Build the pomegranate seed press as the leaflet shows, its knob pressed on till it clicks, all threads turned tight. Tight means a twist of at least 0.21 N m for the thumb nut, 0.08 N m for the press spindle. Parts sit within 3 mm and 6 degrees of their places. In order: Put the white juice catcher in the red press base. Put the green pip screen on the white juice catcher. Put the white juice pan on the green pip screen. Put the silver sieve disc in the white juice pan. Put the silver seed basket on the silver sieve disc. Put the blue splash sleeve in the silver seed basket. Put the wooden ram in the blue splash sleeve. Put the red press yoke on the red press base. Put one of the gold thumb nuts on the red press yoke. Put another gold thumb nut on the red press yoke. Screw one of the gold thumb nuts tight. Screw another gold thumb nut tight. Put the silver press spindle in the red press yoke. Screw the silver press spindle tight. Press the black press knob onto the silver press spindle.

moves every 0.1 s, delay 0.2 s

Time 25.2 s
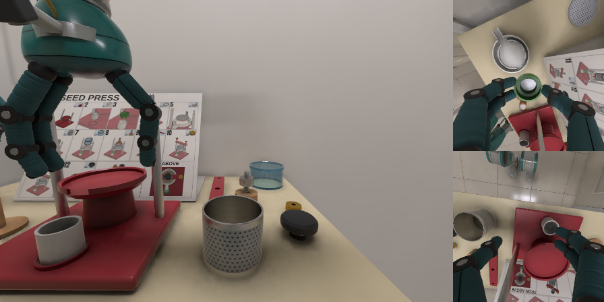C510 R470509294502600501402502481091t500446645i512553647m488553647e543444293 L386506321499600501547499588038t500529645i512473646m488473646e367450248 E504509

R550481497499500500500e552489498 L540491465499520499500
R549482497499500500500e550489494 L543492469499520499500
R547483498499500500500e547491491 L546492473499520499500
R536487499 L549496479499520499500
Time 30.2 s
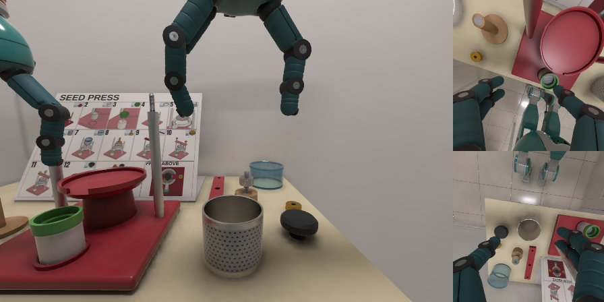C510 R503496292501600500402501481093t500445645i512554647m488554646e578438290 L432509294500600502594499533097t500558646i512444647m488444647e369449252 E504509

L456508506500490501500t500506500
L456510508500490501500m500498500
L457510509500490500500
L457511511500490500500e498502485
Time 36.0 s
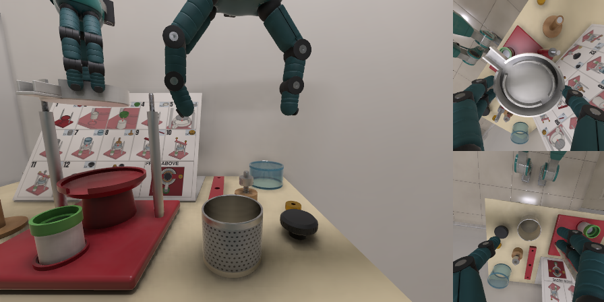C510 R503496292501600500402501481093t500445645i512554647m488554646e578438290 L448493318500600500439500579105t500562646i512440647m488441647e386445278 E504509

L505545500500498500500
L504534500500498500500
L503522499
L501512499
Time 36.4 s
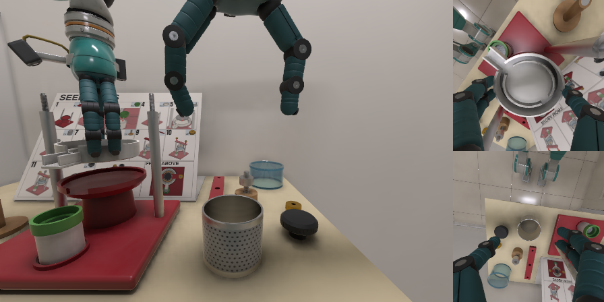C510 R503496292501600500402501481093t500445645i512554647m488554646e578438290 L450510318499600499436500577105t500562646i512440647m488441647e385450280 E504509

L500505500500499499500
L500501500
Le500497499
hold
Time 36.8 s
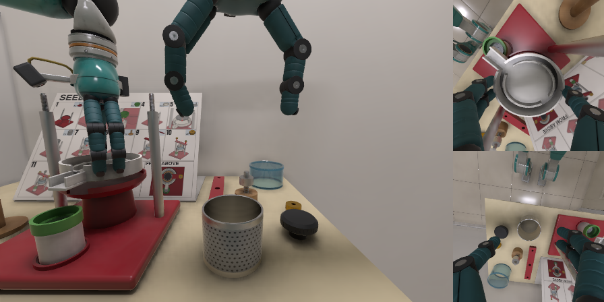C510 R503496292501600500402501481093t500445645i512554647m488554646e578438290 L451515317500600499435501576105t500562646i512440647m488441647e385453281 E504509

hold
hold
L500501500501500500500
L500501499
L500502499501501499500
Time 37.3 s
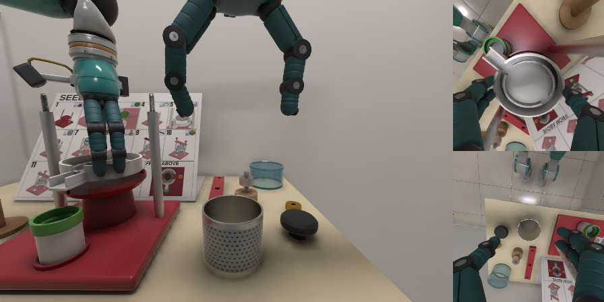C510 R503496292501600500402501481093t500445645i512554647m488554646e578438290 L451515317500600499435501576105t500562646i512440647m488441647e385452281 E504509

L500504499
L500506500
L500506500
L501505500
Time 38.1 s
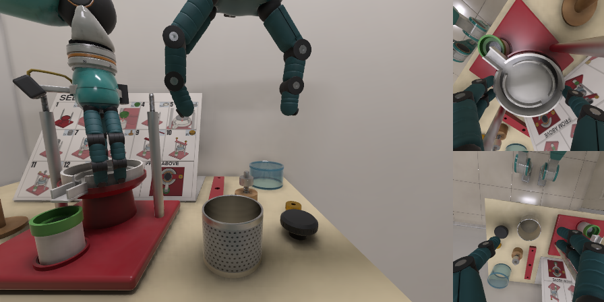C510 R503496292501600500402501481093t500445645i512554647m488554646e578438290 L451519317501600501436500577105t500562646i512440647m488441646e385454280 E504509

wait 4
Lt500484501i500511501m500513501
L500501500t500493501i500505501m500506501
Lt500501500i500499500m500499500
Lt500502500i500498500m500498500
L499498500t500502500i500497500m500497500
L499486501t500503500i500496500m500497500
L496473503t500496500i500504500m500505500
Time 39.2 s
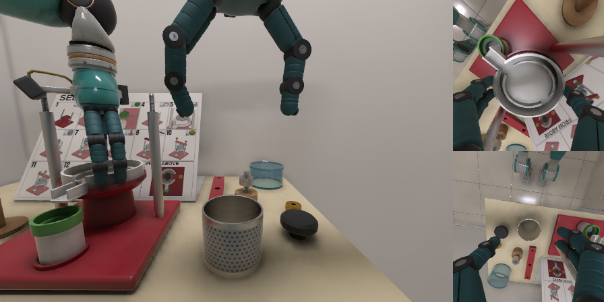C510 R503496292501600500402501481093t500445645i512554647m488554646e578438290 L451519317501600501436500577110t500565646i512438647m488438646e385454280 E504509

L487466509501498500500t500493500i500504500
L476463514500497500500
L470462518500497500500i500504500m500504500
L468464520500497500500i500504500
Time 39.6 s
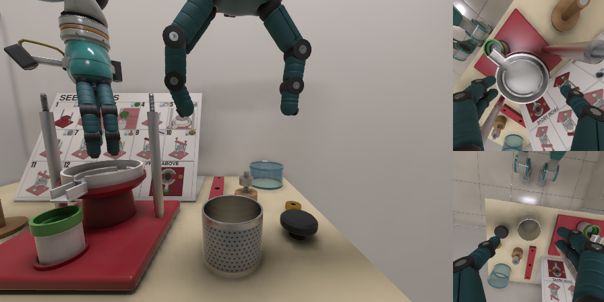C510 R503496292501600500402501481093t500445645i512554647m488554646e578438290 L446507320501600502435500576102t500561646i512440647m488442646e384451278 E504509

L467465520501497500500t500498500i500504500
L467466520501497500500t500497500i500503500
L465469522501497500500m500504500
L461476524500497500500t500492501i500507501m500508501e501494498
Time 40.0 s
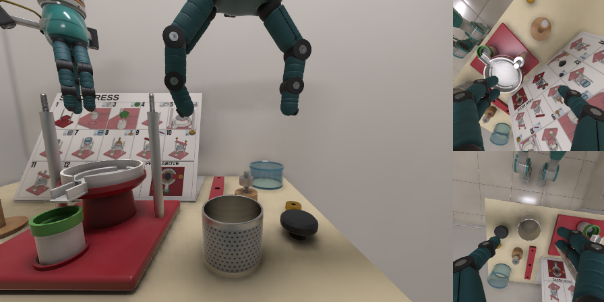C510 R503496292501600500402501481093t500445645i512554647m488554646e578438290 L432491328502600502431500573096t500558646i512444647m488445646e381448273 E504509

L458487525500496500500t500499500i500501500m500502500
L457496525501496500500m500497500
L461501524501496501500
L468502520501497501500
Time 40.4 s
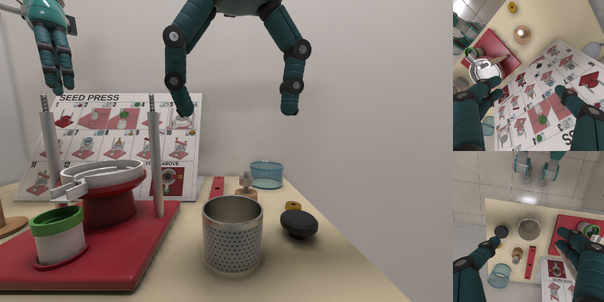C510 R503496292501600500402501481093t500445645i512554647m488554646e578438290 L412482340503600502427501569090t500554646i512447647m488448647e381446273 E504509

L477503514501498501500
L485502509501498501500
L492500505
hold
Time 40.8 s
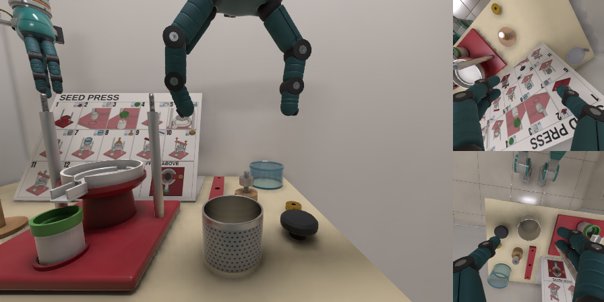C510 R503496292501600500402501481093t500445645i512554647m488554646e578438290 L402483346503600503425500566092t500555646i512446647m488446647e382447275 E504509

hold
hold
hold
L499500498 B501501498
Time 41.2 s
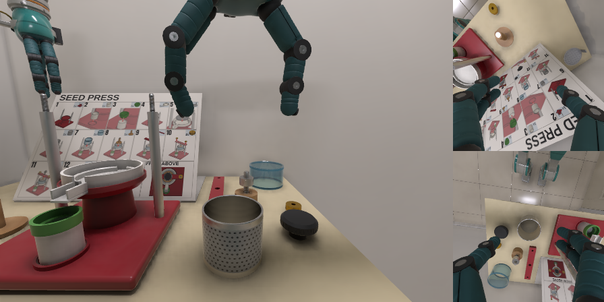C510 R503496292501600500402501481093t500445645i512554647m488554646e578438290 L400483347502600504424499565092t500555646i512446647m488446647e383447275 E504509

L497500494500499500500 B502503495
L496501490500498499500 B503505492
L494501487500497499500 B505507489
L493500483500497500500 B506508486
L492501481500497500500 B507509483
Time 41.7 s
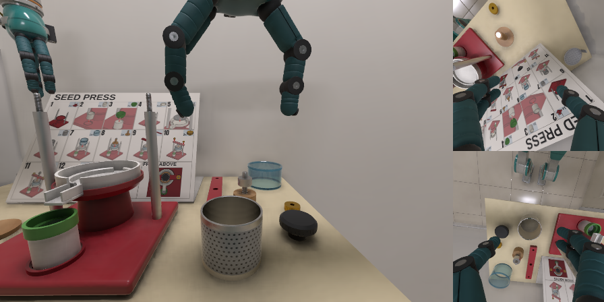C510 R503496292501600500402501481093t500445645i512554647m488554646e578438290 L399483344503600504423499564092t500555646i512446647m488446647e381447272 E504509

L492500478499496500500 B508510481
L492500476499496500500 B508512479
L492500476500496500500 B508512479
L491500475500496500500 B509512478
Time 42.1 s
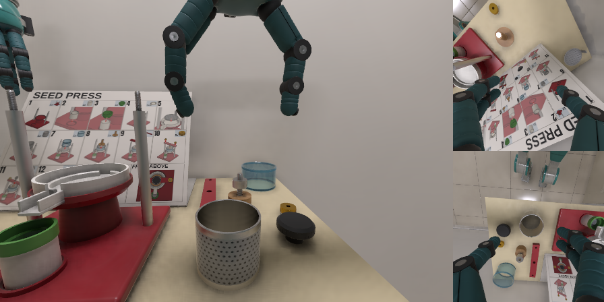C510 R503496292500600500402500481093t500445645i512554647m488554646e578438290 L396483335502600504420499559092t500555646i512446647m488446647e375447263 E504509

L492500475500496500500 B509512478
L494500476499496500500 B508512479
L494500477499496499500 B508511481
L495500478500496499500 B507510483
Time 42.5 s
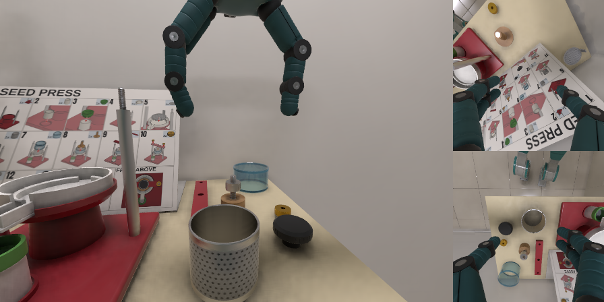C510 R503496292500600500402500481093t500445645i512554647m488554646e578438290 L392483324501600504416499554092t500555646i512446647m488446647e370448253 E504509

L496500482500497500500 B506508485
L497499485500498500500 B505507487
L498499489500498500500 B504505490
L499500493 B502503494
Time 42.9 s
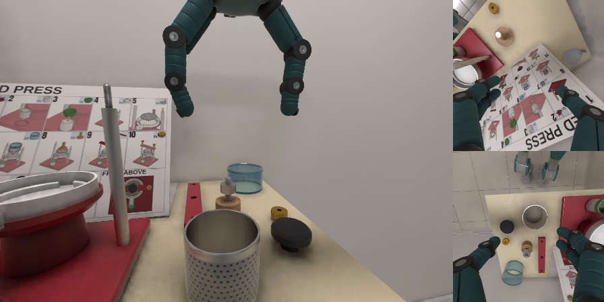C510 R503496292501600500402501481093t500445645i512554647m488554646e578438290 L390483314502600505413499550092t500555646i512446647m488446647e367448244 E504509

B501502498
hold
L499500500
hold
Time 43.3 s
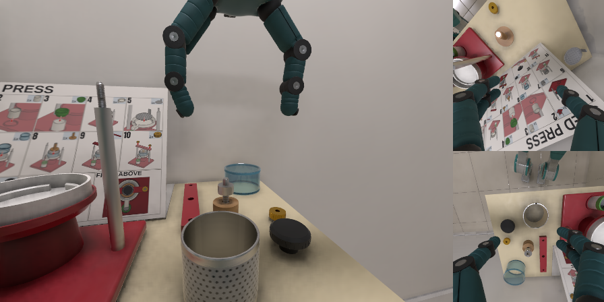C510 R503496292501600500402501481093t500445645i512554647m488554646e578438290 L390483312502600505413499549092t500555646i512446647m488446647e367448242 E504509

hold
E501500
E514503
E541508
E573514
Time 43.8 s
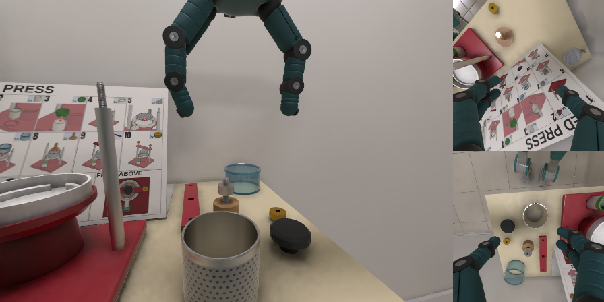C510 R504496292501600500402501482093t500445645i512554647m488554646e578438290 L390483313502600504413499549092t500555646i512446647m488446647e367448242 E505509

E594518
E596518
E577514
hold
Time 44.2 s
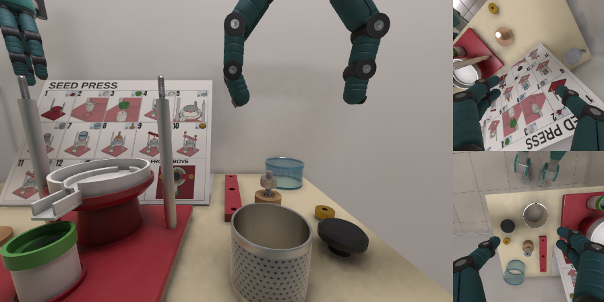C513 R521495289501600500400501506093t500445645i512554647m488554646e592437268 L416482337503600504428499569092t500555646i512446647m488446647e376447275 E519512

hold
hold
hold
hold
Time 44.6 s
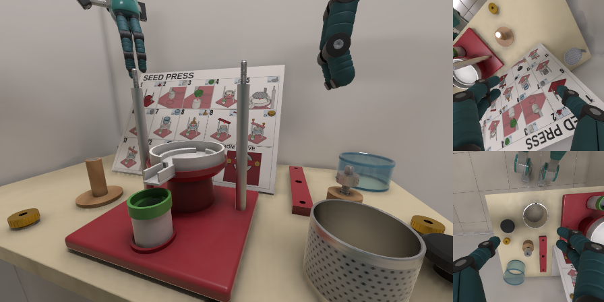C515 R537493281501600500405501532093t500445645i512554647m488554646e601435243 L448480355504600503448499585092t500555646i512446647m488446647e394445305 E534515

hold
hold
R497512499 L493501508500499500500
R493526499 L485501518500498500500
R490538498 L477502527500497499500
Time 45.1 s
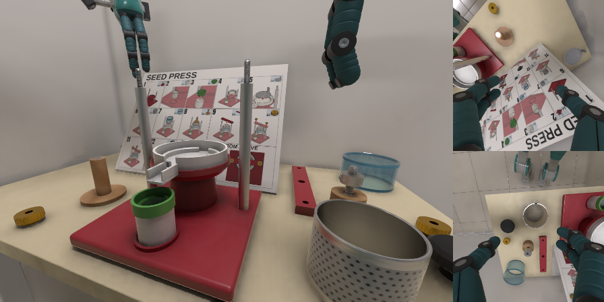C516 R538494281500600500406500533093t500445645i512554647m488554646e601435242 L449480356504600503449499586092t500555646i512446647m488446647e394445306 E534515

R489542498 L471503534500497499500
R491536498e496514510 L468503537501497500500
R494524499e498509506 L468504538501496500500
R497513499 L468503538501496500500
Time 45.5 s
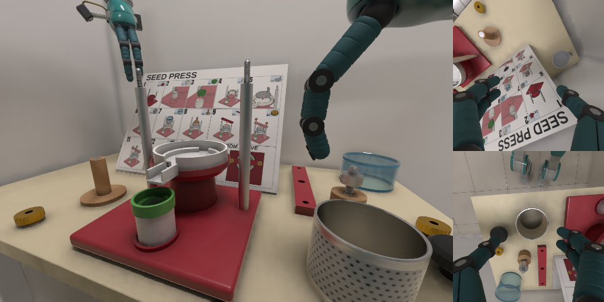C516 R533510280501600499406501533093t500445645i512554647m488554646e600443247 L438481369505600503445500583092t500555646i512446647m488446647e395446307 E534515

R499506499 L469504537501496500500
R500502500 L470509536501496500500
L473517532501497500500
L483531521
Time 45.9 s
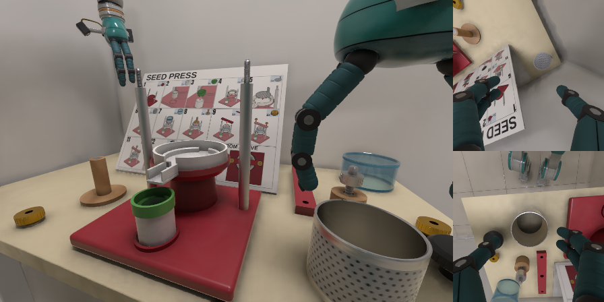C516 R532516280501600500406501533093t500445645i512554647m488554646e599446249 L424483385506600503440501580092t500555646i512446647m488446647e401447313 E534515

L492543509
L496549503501499500500
L497549502
L498548503
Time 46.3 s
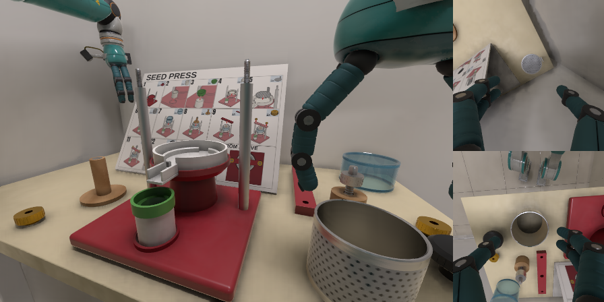C516 R532516280500600500406501533093t500445645i512554647m488554646e599446249 L417501393505600504438500578092t500555646i512446647m488446647e403451317 E534515

L499545502
L499534501
L499522501
L499512501
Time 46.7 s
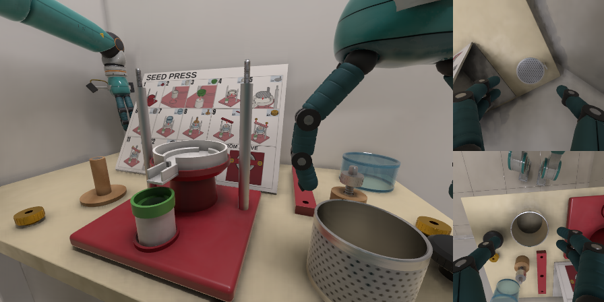C516 R532516280500600500406501533093t500445645i512554647m488554646e599446249 L416520394505600504438500578092t500555646i512446647m488446647e403455318 E534515

L499505500
L500501500
hold
hold
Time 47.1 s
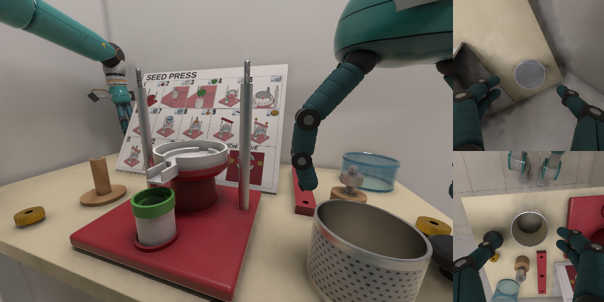C516 R532516280500600500406501533093t500445645i512554647m488554646e599446249 L416524394506600504438500578092t500555646i512446647m488446647e403456318 E534515

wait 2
L501518504499500501500e508505506
L502535507e514511513
L502536505499500501500
L499529501t500497500i500503500m500503500
L499518500t500495500i500502500
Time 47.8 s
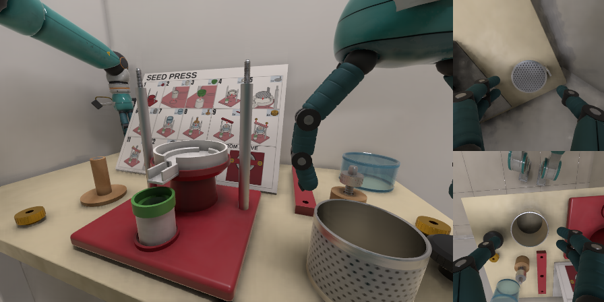C516 R532516280501600500406501533093t500445645i512554647m488554646e599446249 L417533396505600503438500578093t500555646i512446647m488446647e407459322 E534515

L500508500t500497500i500502500m500503500
L501503500t500495500i500503500m500504500
Lt500501500i500501500m500501500
Lt500497500i500504500m500505500
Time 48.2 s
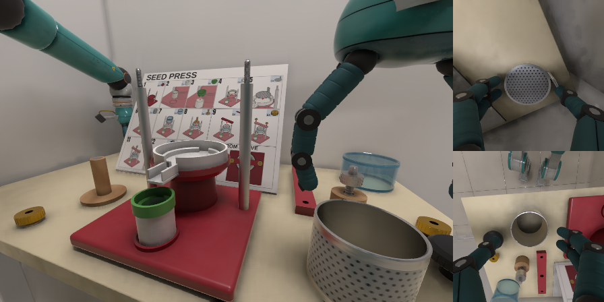C516 R532516280501600500406501533093t500445645i512554647m488554646e599446249 L417540396504600503438500578087t500552646i512448647m488448646e408461323 E534515

Lt500502500i500501500m500499500
L500501500
L500502500
L500503500501500500500t500496500i500504500m500505500
Lt500495500i500505500
Li500506500m500505500
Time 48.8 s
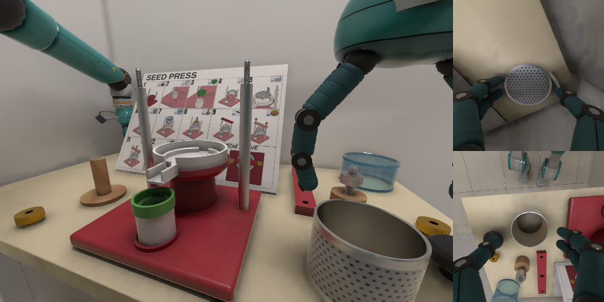C516 R532516280500600500406501533093t500445645i512554647m488554646e599446249 L417540396504600503438500578085t500552646i512449646m488449646e408461323 E534515

Lm500505500
L499504501t500498500i500506501m500505500
Lt500497500i500506501
Lt500497500
Lt500496500
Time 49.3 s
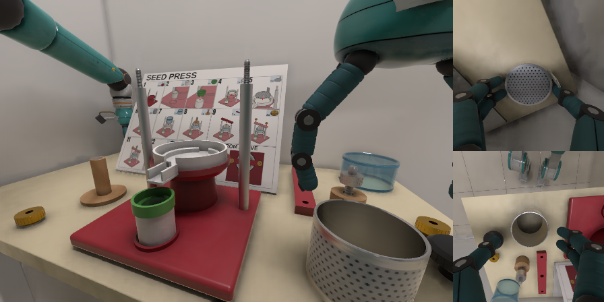C515 R532516280500600500406501533093t500445645i512554647m488554646e599446249 L417540396504600503437500578077t500548646i512451646m488457646e408461323 E534515

hold
Lt500496500
Lt500501500
Lt500498500i500503501m500502500
Lt500495500i500505501m500504500
hold
L500505500
L500504497500504501500t500496500i500506500m500504500
L499504494500508501500
L498505490500513502500t500495500i500505500
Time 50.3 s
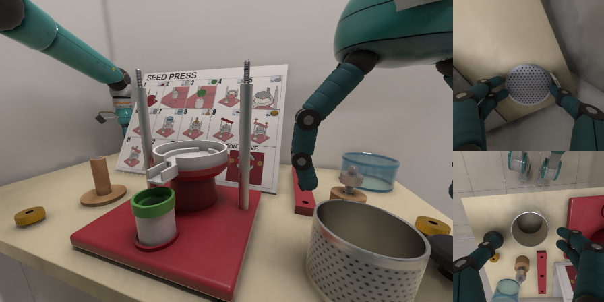C515 R532516280500600500406501533093t500445645i512554647m488554646e599446249 L417540396505600503437500578072t500544645i512451646m488459646e408461323 E534515

L497504486499516502500
L497504484499518503500
L497505484499519503500t500494499i500502500
L497505483498520502500t500496500m500499500
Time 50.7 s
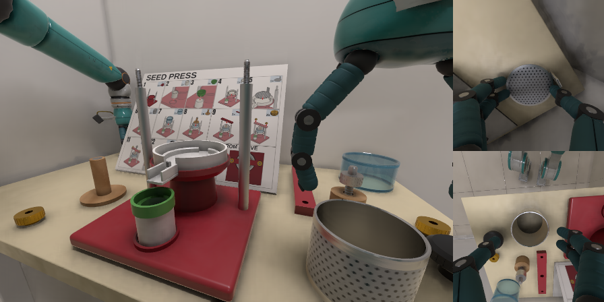C515 R532516280500600500406501533093t500445645i512554647m488554646e599446249 L416540392503600502455500589066t500543645i512457646m488462646e404459319 E534515

L497504482498520502500t500497500m500502500
L497504482499520501500t500498500
L498505483499519500500i500499500
L498505483499519500500t500498500
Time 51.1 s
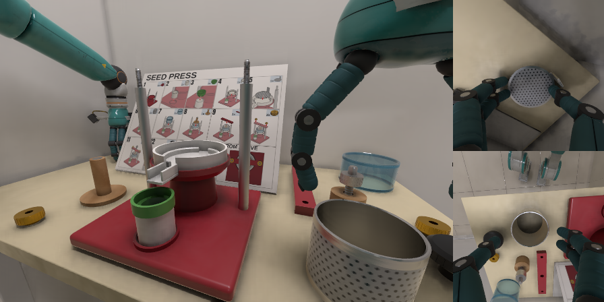C515 R532516280500600500406501533093t500445645i512554647m488554646e599446249 L416540386500600501479499598064t500542645i512459646m488463646e401456316 E534515

L498504482499520500500
L497504482499520500500i500498501m500499501
L497504483499519500500
L498505483499519501500
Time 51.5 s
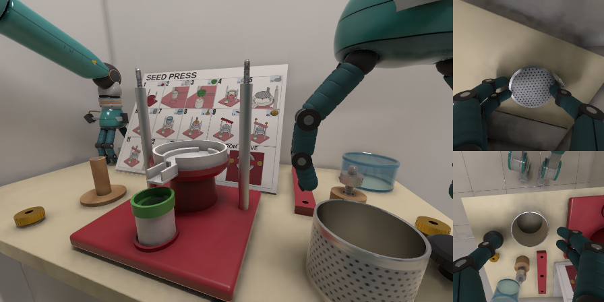C515 R532516280500600500406501533093t500445645i512554647m488554646e599446249 L415540379500600501508499600064t500543645i512459646m488465646e396453312 E534515

L498505484499518501500t500498500
L498504487499514500500
L498504490499509500500
L498505494499505500500
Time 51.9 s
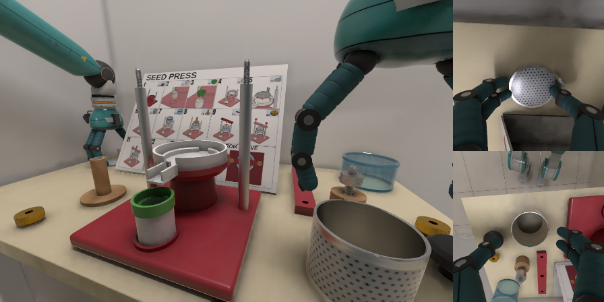C515 R532516280500600500406501533093t500445645i512554647m488554646e599446249 L415540373500600501535499594064t500543645i512459646m488465646e393450307 E534515

L499504498499501500500i500498500
L499504501499495500500t500500501i500496500m500495500
L499504504499490500500t500505500i500493500m500489500
L499504504500492501500t500509500i500491500m500486500
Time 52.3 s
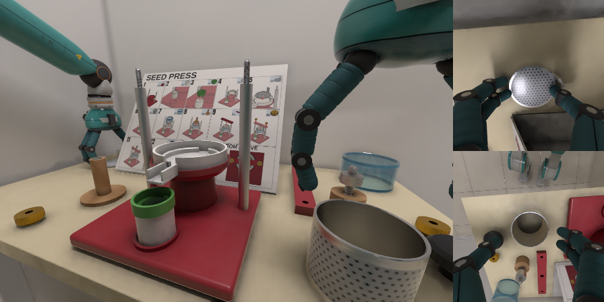C515 R532516280500600500406501533093t500445645i512554647m488554646e599446249 L414540371500600501541499591065t500543645i512458647m488464646e393449306 E534515

Lt500511500m500488500
Lt500510500i500494500m500490500
L499504499499500500500t500508500i500496500m500492500
Li500497500m500494500
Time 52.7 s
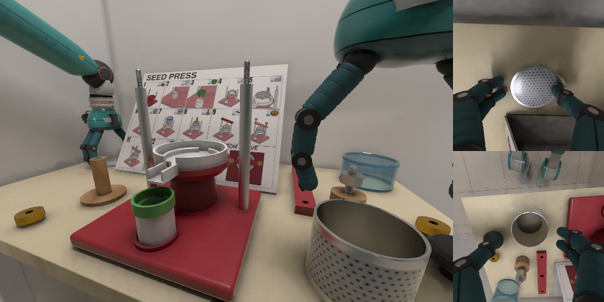C515 R532516280500600500406501533093t500445645i512554647m488554646e599446249 L414540372500600501533499594079t500548645i512451647m488453646e393450307 E534515

L500504500m500496500
Lm500501500
Lm500503500
hold
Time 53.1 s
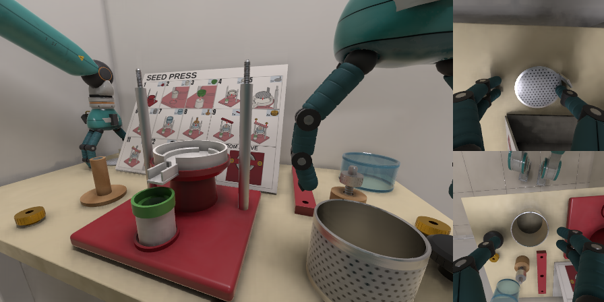C515 R532516280500600500406501533093t500445645i512554647m488554646e599446249 L414540372500600501533499594089t500554645i512448647m488446646e393450307 E534515

L500496500t500502500m500503500
L500487500t500501500i500499500m500503500
L500479501500502500500t500491500i500509500m500509500
L500472503500507500500t500487500i500512500m500513500
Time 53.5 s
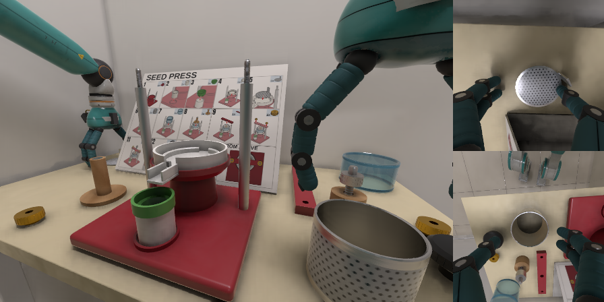C516 R532516280500600500406501533093t500445645i512554647m488554646e599446249 L414539372500600501533499594090t500555645i512447647m488448646e393449307 E534515

L499475505499515500500i500512500m500513500
L499486507499524500500t500493500i500512500m500512500
L500495508500530500500t500496500i500512500m500512500
L499497509500532500500t500495500i500512500m500512500
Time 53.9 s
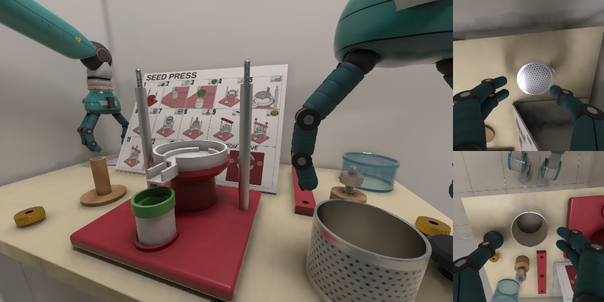C516 R532516280501600500406501533093t500445645i512554647m488554646e599446249 L414528374500600500553500585064t500543645i512461647m488463646e393448305 E534515

L499496509500532500500t500489500i500512500m500512500
L499495509499532500500t500488500i500512500m500512500
L499496509499532500500t500488500i500511500m500505500
L499496509500531500500t500488500i500505500m500505500
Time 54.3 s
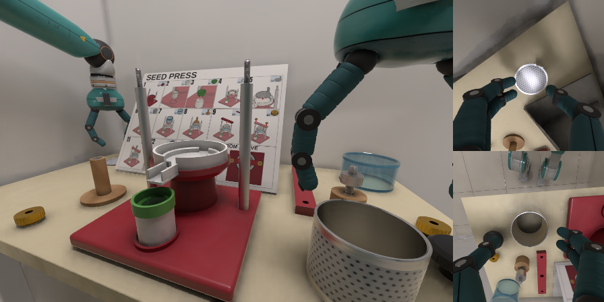C516 R532516280501600500406501533093t500445645i512554647m488554646e599446249 L414526378500600500587500550039t500533645i512475647m488477647e394449308 E534515

L499496509500531499500t500497500i500501500m500501500
L499496508499532500500t500497499i500504499m500506499
L499496508500531500500t500497500i500502500m500502500
L499496508500529500500t500496500
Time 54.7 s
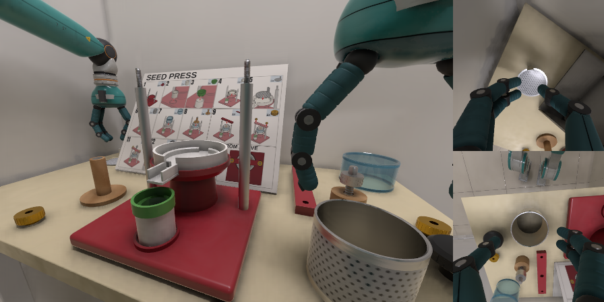C516 R532516280501600500406501533093t500445645i512554647m488554646e599446249 L413524381500600499600500504026t500524645i512481647m488482646e396451310 E534515

L499497506499523500500t500496500
L500498505500516500500t500499500i500502500m500501500
L500499503500509500500t500497499i500504499m500503499
L500500501500504500500t500499500i500501500m500501500
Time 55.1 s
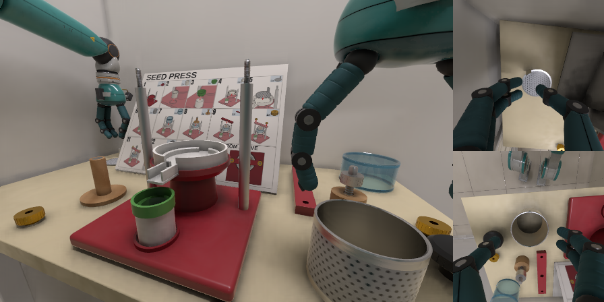C516 R532516280501600500406501533093t500445645i512554647m488554646e599446249 L413523384500600499595500469020t500520645i512483647m488483646e398452312 E534515

Li500499500m500499500
Lt500500501
L500500500500500500500
hold
hold
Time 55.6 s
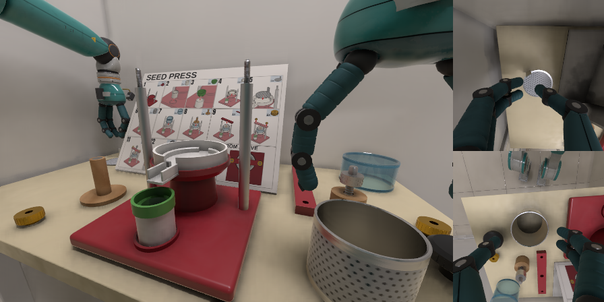C516 R532516280500600500406501533093t500445645i512554647m488554646e599446249 L413523385500600499594500465019t500519646i512483646m488483646e398452312 E534515

hold
R499516500501500501500t500502500i500499500m500498500 L500516499t500498499i500501500m500501500
R498531500 L499531499501499500500t500494498i500504499m500504499
R499529501 L500530499t500498500i500501500m500501500
R500519501t500504500i500496500m500496500 L500520500t500495499i500504499m500504499
R500510500t500511500i500488500m500488500 L500510500t500497501i500504501m500503501
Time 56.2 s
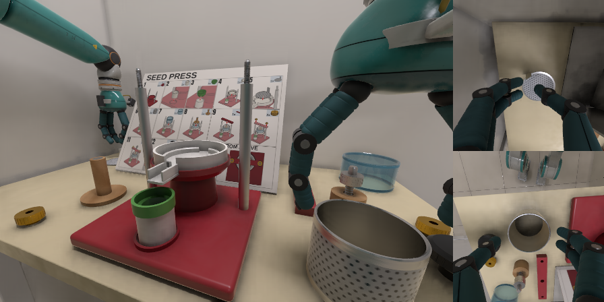C516 R532524280500600500405500533090t500446645i512553647m488553646e599452251 L413531384500600500594500466013t500515644i512485646m488485646e398454313 E534515

R500505499 L500504500t500497501m500503501
Rt500500501i500499500m500498500 Lt500497501i500504501m500503501
Rt500504500i500497500m500496500 Lt500496500i500506500m500505500
Rt500513500i500492500m500491500 Lt500495500i500506500m500506500
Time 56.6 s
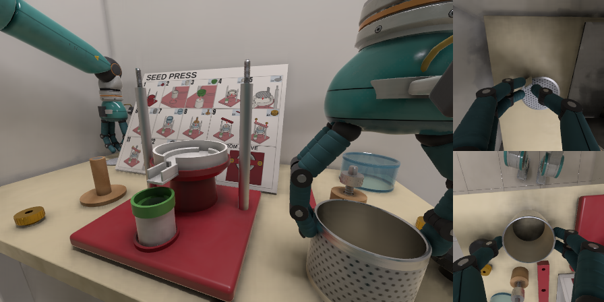C516 R532528280500600501406499533077t500452645i512546647m488546646e599453251 L413535384500600500594500466008t500512645i512488647m488487647e398455314 E534515

Rt500517499i500489500m500488500 Lt500495500i500506500m500506500
Lt500498499i500503499m500502499
Rt500519498i500485499m500484499 L500501500t500494496i500506496m500505497
Lt500489494i500510495m500508496
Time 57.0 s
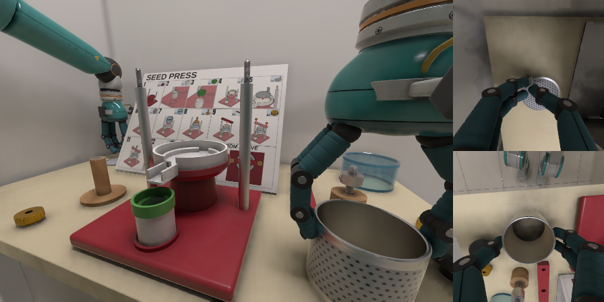C516 R532528280500600501406499533075t500453646i512546647m488545646e599453251 L413535384500600500594500466000t500508646i512493648m488493647e398455314 E534515

Lt500487494i500511495m500508496
Lt500488494i500511495m500507496
Li500512494
L500497500t500488494m500507497
